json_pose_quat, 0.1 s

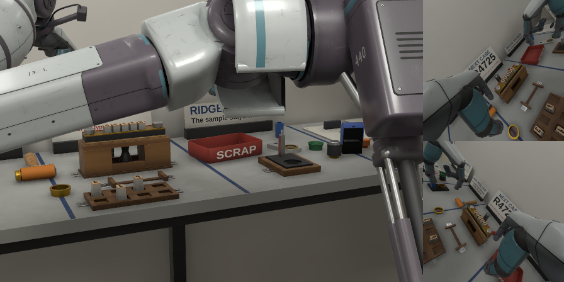R 585 202 1012, 0 0 -100, 75 66 0, 37, tips 21 18 154, 21 98 155, 9 54 93. L 510 501 1004, 0 0 -100, -98 20 0, 38, tips 21 -18 153, 21 -98 155, 8 -54 93. Base. Camera -849 399 1240, 96 -15 -24, -16 -99 -1
{"right": {"position": [0.585, 0.202, 1.012], "rotation": [0.002, -0.412, -0.911, -0.002], "gripper": 0.037, "thumb": [0.021, 0.018, 0.154], "index": [0.021, 0.098, 0.155], "middle": [0.009, 0.054, 0.093]}, "left": {"position": [0.510, 0.501, 1.004], "rotation": [0.001, 0.634, -0.774, 0.001], "gripper": 0.038, "thumb": [0.021, -0.018, 0.153], "index": [0.021, -0.098, 0.155], "middle": [0.008, -0.054, 0.093]}, "base": [0.000, 0.000, 0.000]}

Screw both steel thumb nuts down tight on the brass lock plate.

{"done": true}
